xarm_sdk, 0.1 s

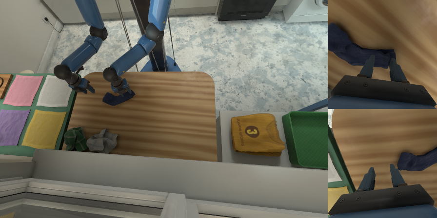R 448 -334 229, 0 0 -100, -9 100 0, 43. L 430 -108 177, 0 0 -100, -42 91 0, 44. Base. Camera 812 276 1028, -31 -14 -94, -8 99 -12
right.set_servo_cartesian([447.7, -333.9, 229.0, -179.8, 0.0, -174.9])
right.set_gripper_position(390)
left.set_servo_cartesian([429.6, -107.9, 176.6, -179.9, 0.0, -154.9])
left.set_gripper_position(394)
base.move(0.0, 0.0, 0.0)

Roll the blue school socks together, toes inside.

right.set_servo_cartesian([447.9, -334.0, 228.9, -179.8, 0.0, -174.9])
left.set_servo_cartesian([433.9, -109.6, 171.3, -180.0, 0.0, -154.3])
base.move(0.1, 0.2, 0.0)
